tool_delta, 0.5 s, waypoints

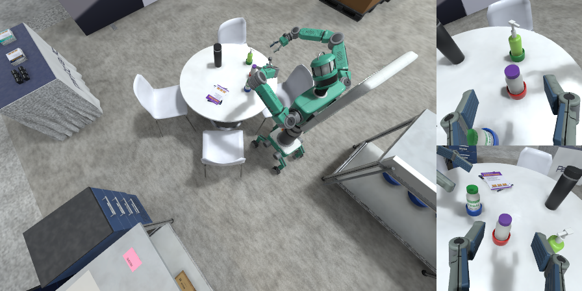R 480 1139 1396, -84 45 -30, -34 1 94, 63. L 370 1170 1219, -26 49 83, 95 0 30, 84. Base. Camera 2160, -3 94 35, 100 3 0

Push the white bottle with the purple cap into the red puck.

R500500502500500500521 L502500499499500498500 B500500500
